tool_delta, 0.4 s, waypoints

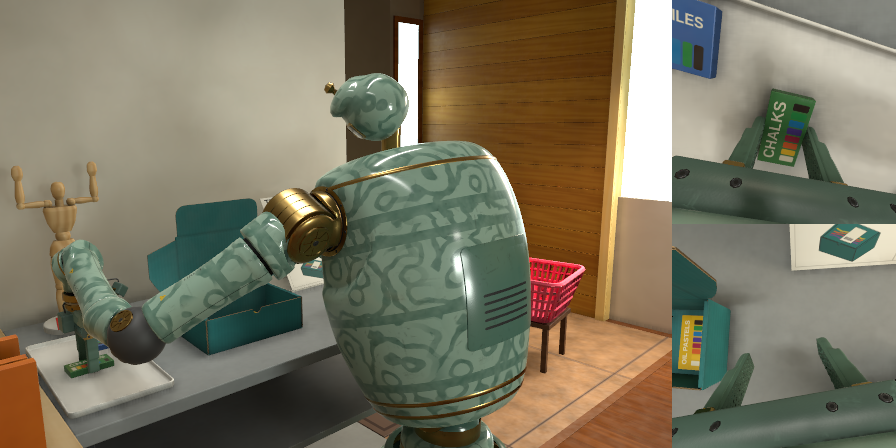R -19 329 1418, -34 91 26, 60 0 80, 75. L -513 470 1054, 0 100 1, 66 1 -75, 44. Base. Camera 1209, 0 18 98, 100 2 0

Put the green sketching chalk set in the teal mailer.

R500500500 L508504466500500495491 B500500500
